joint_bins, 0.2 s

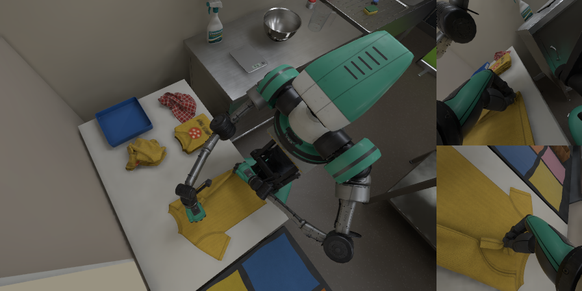R joints 65 5 -53 49 65 -80 -58, 570 -6 862, 1 -25 -97, 1 97 -25, 0, tips 13 43 125, 22 50 125, 4 53 126, -12 47 122, -27 49 109. L joints 60 46 -98 122 76 -19 -27, 268 -66 851, -1 -39 -92, -1 92 -39, 0, tips 11 -40 124, 21 -48 125, 3 -51 126, -12 -47 122, -27 -49 109. Torso joints 292. Base. Camera 619 154 1916, -28 -34 -90, -83 55 5

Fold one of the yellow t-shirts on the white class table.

128 122 126 117 126 133 124 0 128 128 128 128 128 128 128 128 128 128 128 128 128 128 128 131 129 121 125 147 137 108 0 128 128 128 128 128 128 128 128 128 128 128 128 128 128 128 128 128 128 128
